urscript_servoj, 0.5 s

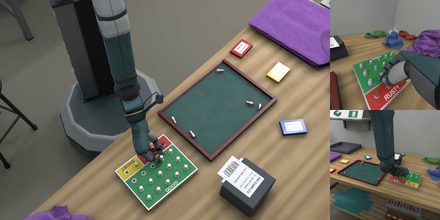R joints 1 81 90 -41 49, 667 25 38, 37 45 -81, 79 -62 2, 1, tips 15 35 124, 16 59 125, 7 44 67. Torso joints 840. Camera 1164 -145 1133, -50 19 -84, 38 93 -1
servoj([0.0180, 1.4099, 1.5740, -0.7223, 0.8518])
rq_move(253)
set_thumb([0.015, 0.035, 0.124])
set_index([0.016, 0.059, 0.125])
set_middle([0.007, 0.044, 0.067])
set_torso([0.840])

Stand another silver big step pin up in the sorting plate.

servoj([0.0182, 1.4135, 1.5702, -0.7223, 0.8516])
rq_move(237)
set_thumb([0.015, 0.031, 0.124])
set_index([0.016, 0.063, 0.125])
